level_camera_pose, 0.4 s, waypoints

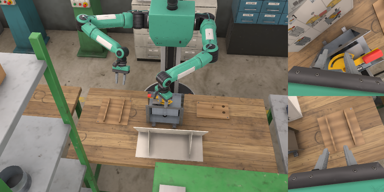R -214 1384 1370, -13 88 -46, -96 0 26, 40. L 69 1344 1139, -1 100 0, -61 0 79, 44. Base. Camera 1579, -3 75 67, 100 4 0
R446846592487588454404500526040 L517836535499600500439500579044 B500500500

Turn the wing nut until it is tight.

L512836537499600499439500579044
